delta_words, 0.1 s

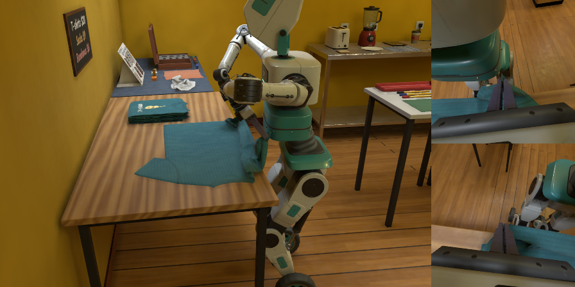R 126 685 1874, 42 90 6, 14 0 -99, 4. L 196 608 1428, 58 81 9, 14 1 -99, 5. Base. Camera 734, -1 41 91, 100 2 0

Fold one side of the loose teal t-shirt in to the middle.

R right 1 down 5 away 1 tipaway 0 close 4 L right 2 down 9 tipaway 0 open 1 B500500500
